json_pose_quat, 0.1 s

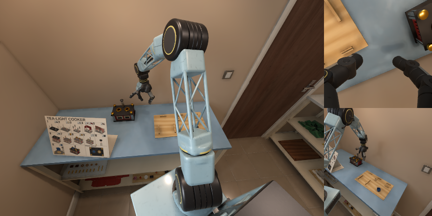R 747 -68 1103, 0 1 -100, 80 60 0, 53, tips 0 -39 176, 30 124 157, 0 37 178, -30 124 158. Base. Camera 12 165 1759, 63 -33 -70, -46 -89 0
{"arm": {"position": [0.747, -0.068, 1.103], "rotation": [0.003, -0.447, -0.894, -0.003], "gripper": 0.053, "thumb": [0.000, -0.039, 0.176], "index": [0.030, 0.124, 0.157], "middle": [0.000, 0.037, 0.178], "ring": [-0.030, 0.124, 0.158]}, "base": [0.000, 0.000, 0.000]}

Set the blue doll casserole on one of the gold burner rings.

{"arm": {"position": [0.699, -0.118, 1.103], "rotation": [0.003, -0.501, -0.865, 0.001]}}
